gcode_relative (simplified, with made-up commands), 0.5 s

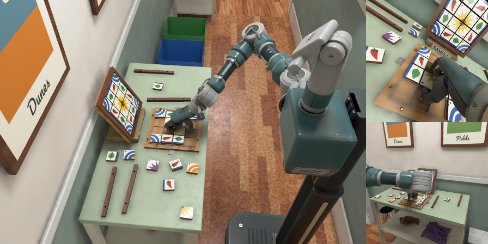R 464 -211 15, 2 15 -99, 100 -1 2, 32, tips 15 14 108, 16 79 109, 6 45 64, -10 42 57, -22 41 52. Base. Camera 357 698 1105, 7 -67 -74, -100 -9 0

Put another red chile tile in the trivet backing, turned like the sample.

G91 G1 X0.5 Y1.0 Z12.9 A0.1 B0.1 C0.5 S32.8
M100 (middle) 0.0 0.2 5.2
M100 (ring) 0.1 0.0 4.2
M100 (little) 0.3 -1.2 2.1
